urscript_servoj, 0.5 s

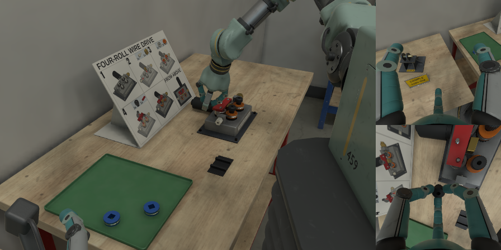R joints 6 111 -47 114 77 -49 -88, 300 -629 125, 20 -32 -93, -68 64 -36, 20, tips 0 -18 145, 16 10 145, -16 8 145. L joints 56 58 -49 137 -148 68 -47, 503 145 304, 69 -54 -47, -42 -84 35, 142, tips 0 82 147, 71 -41 147, -71 -41 147. Torso joints 460. Base. Camera 319 345 624, 4 -86 -51, -100 -5 0
servoj([0.1026, 1.9420, -0.8219, 1.9975, 1.3453, -0.8491, -1.5384]) # right
rq_move(219) # right
set_thumb([0.000, -0.018, 0.145]) # right
set_index([0.016, 0.010, 0.145]) # right
set_middle([-0.016, 0.008, 0.145]) # right
servoj([0.9845, 1.0136, -0.8586, 2.3933, -2.5832, 1.1945, -0.8285]) # left
rq_move(0) # left
set_thumb([0.000, 0.082, 0.147]) # left
set_index([0.071, -0.041, 0.147]) # left
set_middle([-0.071, -0.041, 0.147]) # left
set_torso([0.460])
set_base([0.000, 0.000, 0.0000])

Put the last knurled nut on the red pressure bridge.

servoj([0.2242, 1.8175, -0.8733, 1.3431, 2.3203, -1.1920, -2.6478]) # right
rq_move(246) # right
set_thumb([0.000, 0.005, 0.131]) # right
set_index([-0.012, -0.008, 0.124]) # right
set_middle([0.013, -0.007, 0.124]) # right
servoj([0.9866, 1.0134, -0.8583, 2.3938, -2.5823, 1.1966, -0.8286]) # left
set_base([0.000, 0.000, -0.0001])
